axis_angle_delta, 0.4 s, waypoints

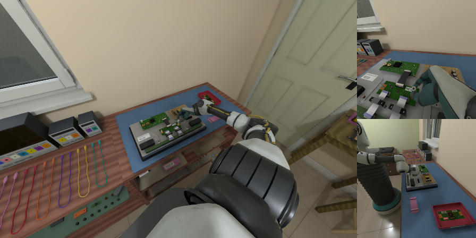R 444 -478 104, 20 63 -75, 96 -26 4, 2, tips 15 35 124, 16 60 126, 7 44 67, -10 42 60, -22 41 54. Base. Head -46 46. Camera 51 -64 713, 48 -50 -72, -72 -70 0

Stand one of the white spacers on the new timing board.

position: 0.0 0.1 -0.3; rotation: -0.85 -0.05 0.53 0.1; gripper: 0.0; thumb: 0.2 0.5 -0.2; index: 0.1 -0.5 -0.1; middle: 0.0 0.0 0.0; ring: 0.0 0.0 0.0; little: 0.0 0.0 0.0
